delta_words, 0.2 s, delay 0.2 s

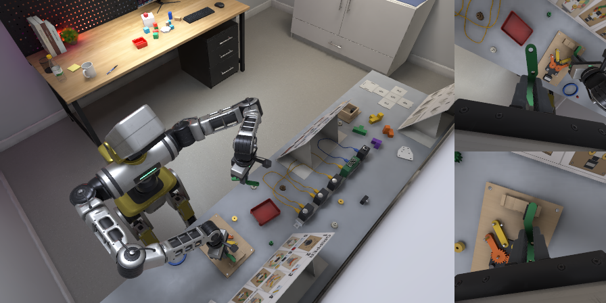R -68 1231 440, 21 98 -6, -28 1 -96, 12. L 20 956 628, 0 100 0, -51 0 -86, 12. Base. Camera 1303, -4 78 63, 100 5 0

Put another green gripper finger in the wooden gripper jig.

R down 8 away 1 close 11 L right 0 close 11 B500500500
